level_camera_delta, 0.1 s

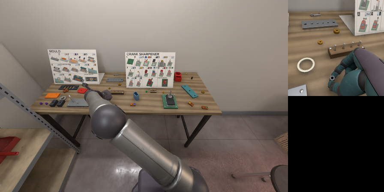R -310 603 580, -37 88 28, 61 0 79, 1, tips 15 34 124, 16 56 125, 7 44 64, -10 41 57, -21 41 51. Base. Head 0 45. Camera 1417, 0 71 71, 100 0 0

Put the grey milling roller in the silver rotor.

R520456501500495500499t501510497i502490497m500501499r499501500l500501499 B500500500
